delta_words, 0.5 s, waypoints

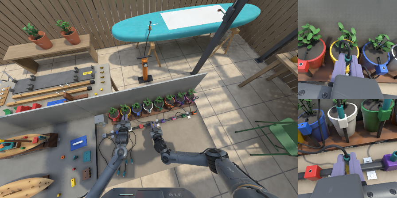R 33 871 157, -22 50 84, 97 0 26, 13. L -194 798 200, -11 50 86, 99 0 13, 13. Base. Head 0 66. Camera 954, 0 91 41, 100 0 0

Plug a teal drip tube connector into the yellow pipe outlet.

R down 16 close 12 L down 16 away 1 close 13 B500500500
